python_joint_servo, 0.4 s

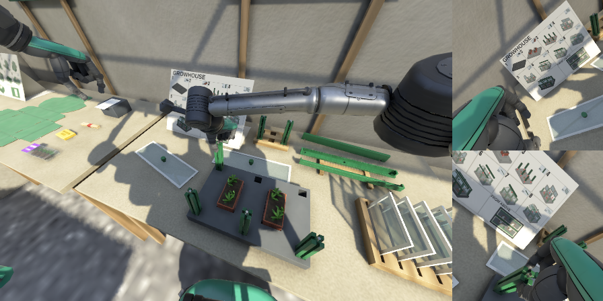R joints 107 6 -101 92 62 -87 104, 509 84 154, 1 1 -100, 96 -27 1, 9, tips 15 30 124, 15 63 125, 7 45 62, -10 43 56, -22 42 51. L joints 66 69 -21 87 82 -92 -11, 520 441 317, 0 0 -100, -94 34 0, 19, tips 15 -23 124, 15 -70 125, 7 -44 74, -10 -40 66, -21 -39 59. Torso joints 237. Base. Head 7 37. Camera 145 10 491, 71 9 -70, 11 -99 -2
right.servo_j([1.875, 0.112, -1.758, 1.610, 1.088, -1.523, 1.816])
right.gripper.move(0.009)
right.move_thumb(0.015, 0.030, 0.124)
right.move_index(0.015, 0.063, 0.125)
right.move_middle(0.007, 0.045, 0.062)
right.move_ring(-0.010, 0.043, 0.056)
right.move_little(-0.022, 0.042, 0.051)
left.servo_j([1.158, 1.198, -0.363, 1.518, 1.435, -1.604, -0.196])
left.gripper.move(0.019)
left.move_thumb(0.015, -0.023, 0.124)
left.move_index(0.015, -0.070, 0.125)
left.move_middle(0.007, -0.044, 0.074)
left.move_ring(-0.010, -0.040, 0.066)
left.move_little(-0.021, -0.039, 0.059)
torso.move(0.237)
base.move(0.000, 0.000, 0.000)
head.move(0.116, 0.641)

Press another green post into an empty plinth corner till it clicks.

right.servo_j([1.866, 0.104, -1.775, 1.620, 1.061, -1.528, 1.848])
right.gripper.move(0.000)
right.move_thumb(0.020, 0.067, 0.107)
right.move_index(0.022, 0.028, 0.107)
right.move_middle(0.007, 0.045, 0.063)
right.move_ring(-0.010, 0.043, 0.057)
left.move_little(-0.020, -0.039, 0.059)
